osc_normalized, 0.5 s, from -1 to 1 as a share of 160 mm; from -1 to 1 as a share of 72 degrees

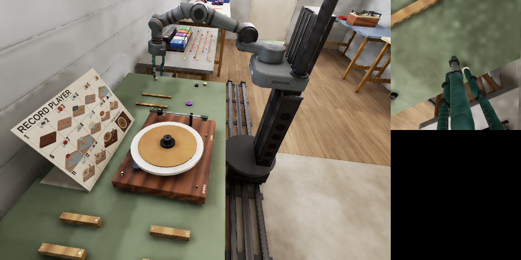R 727 -8 70, 7 0 -100, 94 32 7, 42. Base. Camera 368 1161 651, 5 -75 -66, -99 -12 6

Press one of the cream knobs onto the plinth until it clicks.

[0.119, -0.248, -0.068, 0.002, -0.004, -0.011, 0.34, 0.000, 0.000, 0.000]
